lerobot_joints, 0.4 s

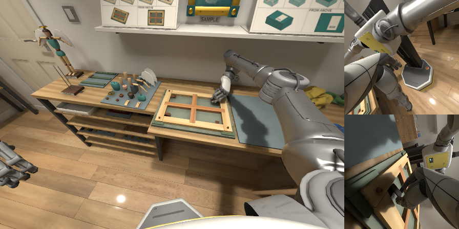R joints 72 52 -64 44 131 -115 -164, 660 -363 43, 10 57 -81, -97 22 3, 5, tips 16 36 134, 17 66 135, 7 48 68, -11 47 60. L joints 14 91 19 131 152 -105 -72, 306 361 218, 0 0 -100, 71 71 0, 104, tips 9 10 133, 25 -112 135, 6 -113 135, -11 -113 131. Torso joints 584. Base. Head -9 46. Camera 134 -13 504, 68 -11 -72, -16 -99 0
{"right_j1.pos": 72.0, "right_j2.pos": 51.8, "right_j3.pos": -64.3, "right_j4.pos": 44.0, "right_j5.pos": 130.7, "right_j6.pos": -114.5, "right_j7.pos": -163.9, "right_grip.pos": 5, "right_thumb_x.pos": 16.2, "right_thumb_y.pos": 36.2, "right_thumb_z.pos": 133.7, "right_index_x.pos": 16.7, "right_index_y.pos": 66.1, "right_index_z.pos": 134.7, "right_middle_x.pos": 7.3, "right_middle_y.pos": 48.4, "right_middle_z.pos": 67.8, "right_ring_x.pos": -10.7, "right_ring_y.pos": 46.7, "right_ring_z.pos": 60.4, "left_j1.pos": 14.3, "left_j2.pos": 91.4, "left_j3.pos": 19.0, "left_j4.pos": 131.3, "left_j5.pos": 152.3, "left_j6.pos": -104.7, "left_j7.pos": -72.0, "left_grip.pos": 100, "left_thumb_x.pos": 8.8, "left_thumb_y.pos": 10.0, "left_thumb_z.pos": 133.1, "left_index_x.pos": 24.9, "left_index_y.pos": -112.4, "left_index_z.pos": 134.9, "left_middle_x.pos": 6.5, "left_middle_y.pos": -112.6, "left_middle_z.pos": 135.3, "left_ring_x.pos": -11.3, "left_ring_y.pos": -113.2, "left_ring_z.pos": 131.3, "t1.pos": 584.0, "forward.pos": 0.0, "left.pos": 0.0, "turn_left.pos": 0.0, "pan.pos": -9.3, "tilt.pos": 45.8}

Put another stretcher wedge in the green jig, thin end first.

{"right_j1.pos": 71.8, "right_j2.pos": 51.6, "right_j3.pos": -64.2, "right_j4.pos": 43.2, "right_j5.pos": 130.5, "right_j6.pos": -114.7, "right_j7.pos": -163.9, "right_grip.pos": 0, "right_thumb_x.pos": 18.2, "right_thumb_y.pos": 51.2, "right_thumb_z.pos": 129.7, "right_index_x.pos": 18.7, "right_index_y.pos": 50.8, "right_index_z.pos": 129.2, "right_middle_x.pos": 7.2, "right_middle_y.pos": 48.0, "right_middle_z.pos": 68.3, "right_ring_x.pos": -10.7, "right_ring_y.pos": 46.0, "right_ring_z.pos": 60.8, "left_j1.pos": 14.4, "left_j2.pos": 91.4, "left_j3.pos": 19.0, "left_j4.pos": 131.3, "left_j5.pos": 152.3, "left_j6.pos": -104.7, "left_j7.pos": -72.0, "left_grip.pos": 100, "left_thumb_x.pos": 8.8, "left_thumb_y.pos": 10.0, "left_thumb_z.pos": 133.1, "left_index_x.pos": 24.9, "left_index_y.pos": -112.4, "left_index_z.pos": 134.9, "left_middle_x.pos": 6.5, "left_middle_y.pos": -112.6, "left_middle_z.pos": 135.3, "left_ring_x.pos": -11.3, "left_ring_y.pos": -113.2, "left_ring_z.pos": 131.3, "t1.pos": 583.9, "forward.pos": 0.0, "left.pos": 0.0, "turn_left.pos": 0.0, "pan.pos": -9.5, "tilt.pos": 45.8}
